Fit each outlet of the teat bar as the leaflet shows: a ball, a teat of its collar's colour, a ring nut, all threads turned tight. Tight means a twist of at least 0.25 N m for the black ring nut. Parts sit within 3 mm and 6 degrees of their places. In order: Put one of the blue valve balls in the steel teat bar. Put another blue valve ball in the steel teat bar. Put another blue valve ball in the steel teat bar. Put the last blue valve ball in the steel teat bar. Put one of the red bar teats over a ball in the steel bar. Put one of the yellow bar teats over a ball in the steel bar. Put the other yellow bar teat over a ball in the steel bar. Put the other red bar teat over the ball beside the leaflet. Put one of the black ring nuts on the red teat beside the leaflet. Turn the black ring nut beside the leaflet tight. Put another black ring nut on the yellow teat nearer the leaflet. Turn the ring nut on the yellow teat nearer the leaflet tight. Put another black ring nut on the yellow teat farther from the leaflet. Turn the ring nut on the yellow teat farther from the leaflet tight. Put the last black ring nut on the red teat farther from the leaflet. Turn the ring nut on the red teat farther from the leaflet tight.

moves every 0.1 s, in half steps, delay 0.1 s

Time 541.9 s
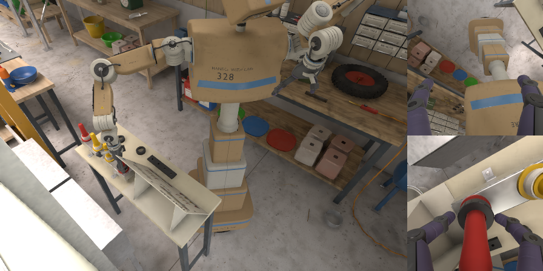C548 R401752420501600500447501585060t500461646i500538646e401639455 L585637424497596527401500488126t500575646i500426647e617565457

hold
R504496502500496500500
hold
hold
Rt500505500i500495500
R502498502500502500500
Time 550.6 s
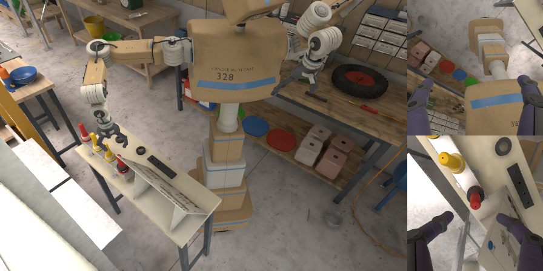C548 R400718422500600500596500527066t500458646i500541646e396628471 L584637425497596527401500489126t500575646i500426647e616566458

B476475493
B471470492
B467467492
B466465492
B466465491
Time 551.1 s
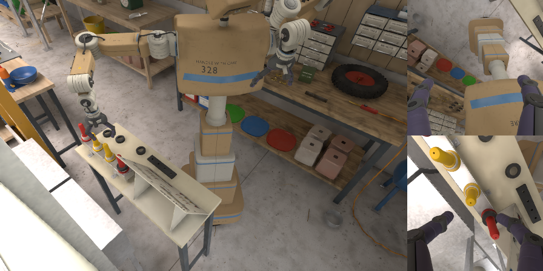C548 R380718439500600500597500525066t500458646i500541646e380628486 L565637438498596527400501491126t500575646i500426647e599566469

B466466491
B470469492
B474473493
B479478495
B484484496
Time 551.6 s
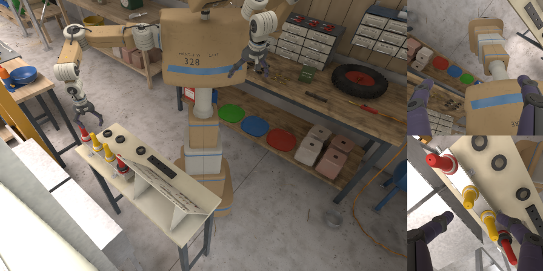C548 R359718459500600500598500522066t500458646i500541646e359628508 L544637452499596527400501494126t500575646i500426647e577566483

B491491498
hold
hold
hold
hold
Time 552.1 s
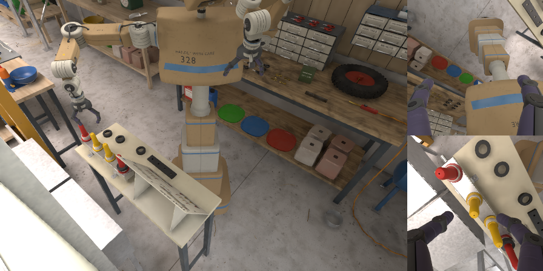C548 R357718461500600500598500521066t500458646i500541646e356628510 L542637454499596527400500495126t500575646i500426647e575566485

hold
hold
hold
hold
hold
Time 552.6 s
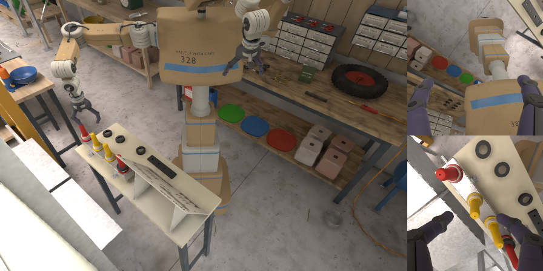C548 R357718462500600500598500521066t500458646i500541646e356628511 L541637454499596527400501495126t500575646i500426647e575566485

hold
R514504504
R528512505
R554524506
R576534506
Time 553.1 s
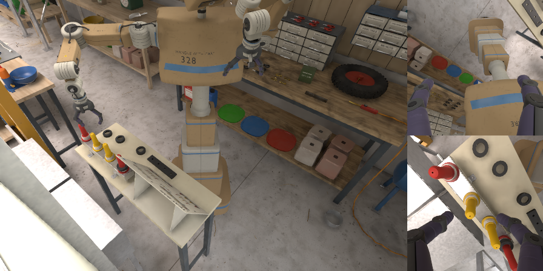C548 R361720462500600500598500521066t500458646i500541646e356628510 L541637454499596527400501495126t500575646i500426647e575566485

R588542506
R590548508500498500500
R592552508
R592554508
R590556508
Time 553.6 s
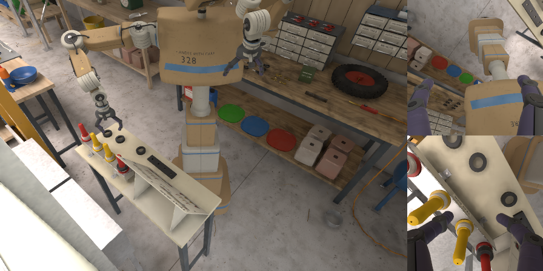C548 R384734463500600500598500522066t500458646i500541646e358633501 L542637454499596527400500495126t500575646i500426647e575566485

R586558507
R582564507
R576568506e539554440
R568572505
R554568504
